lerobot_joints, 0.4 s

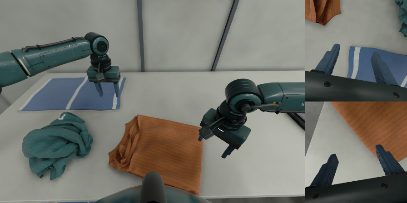R joints 103 55 -111 130 -91 77 -61, 339 -196 937, 0 1 -100, 71 70 0, 72. L joints 92 31 -93 74 91 -90 42, 563 187 975, 1 2 -100, 1 100 2, 60. Torso joints 400. Base. Head 0 42. Camera 112 -1 1334, 74 0 -67, 0 -100 0
{"right_j1.pos": 103.1, "right_j2.pos": 55.1, "right_j3.pos": -111.1, "right_j4.pos": 130.2, "right_j5.pos": -90.7, "right_j6.pos": 77.0, "right_j7.pos": -60.8, "right_grip.pos": 65, "left_j1.pos": 92.4, "left_j2.pos": 31.0, "left_j3.pos": -92.6, "left_j4.pos": 73.5, "left_j5.pos": 91.1, "left_j6.pos": -89.6, "left_j7.pos": 41.7, "left_grip.pos": 54, "t1.pos": 399.8, "forward.pos": 0.0, "left.pos": 0.0, "turn_left.pos": 0.0, "pan.pos": 0.1, "tilt.pos": 42.1}

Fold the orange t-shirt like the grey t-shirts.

{"right_j1.pos": 103.0, "right_j2.pos": 55.1, "right_j3.pos": -111.1, "right_j4.pos": 130.2, "right_j5.pos": -90.8, "right_j6.pos": 76.9, "right_j7.pos": -61.1, "right_grip.pos": 62, "left_j1.pos": 92.4, "left_j2.pos": 31.0, "left_j3.pos": -92.6, "left_j4.pos": 73.5, "left_j5.pos": 91.0, "left_j6.pos": -89.6, "left_j7.pos": 41.7, "left_grip.pos": 54, "t1.pos": 399.8, "forward.pos": 0.0, "left.pos": 0.0, "turn_left.pos": 0.0, "pan.pos": 0.1, "tilt.pos": 42.1}
